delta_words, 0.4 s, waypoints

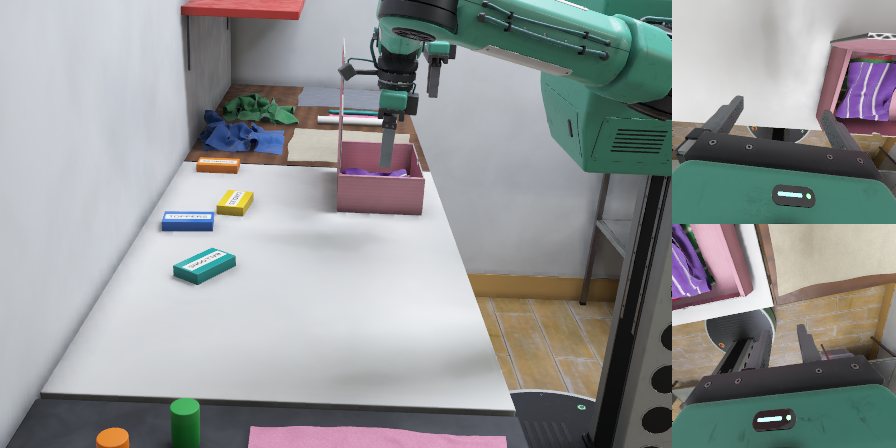R 245 379 1793, 0 100 0, 2 0 100, 36. L 112 406 1364, -5 100 0, 10 1 99, 110. Base. Camera 570, 2 38 93, 100 -4 0

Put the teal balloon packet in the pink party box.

R right 0 L left 93 down 6 near 124 tipnear 1 cw 11 tipright 3 B500500500
